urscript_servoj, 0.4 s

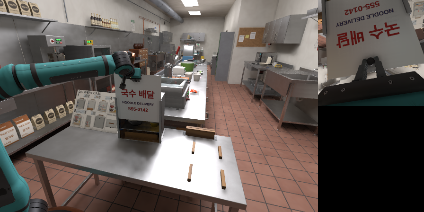R joints 58 -9 94 50 60 -63, 515 -441 433, 85 -11 -51, 12 99 -1, 22. Base. Camera -412 -630 634, 93 5 -36, 6 -100 1
servoj([1.0074, -0.1631, 1.6439, 0.8756, 1.0449, -1.0986])
rq_move(205)
set_base([0.000, 0.000, 0.0000])

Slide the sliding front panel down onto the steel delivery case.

servoj([1.0080, -0.1776, 1.8273, 0.9602, 0.9454, -1.2546])
rq_move(253)
